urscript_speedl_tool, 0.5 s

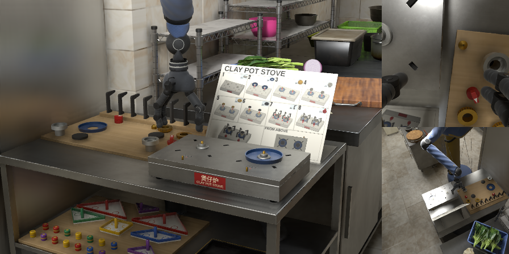R -45 552 1847, 0 100 -1, -87 1 50, 118, tips 0 -71 176, 15 70 178, -15 70 178. Base. Camera 1450, -1 29 96, 100 2 0

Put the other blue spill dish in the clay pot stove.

speedl(in_tool([-0.058, 0.276, 0.016, 0.00, -0.01, -0.02]), a=5)
rq_move(57)
set_thumb([0.000, 0.000, 0.000])
set_index([0.000, 0.000, 0.000])
set_middle([0.000, 0.000, 0.000])
set_base([0.000, 0.000, 0.000])
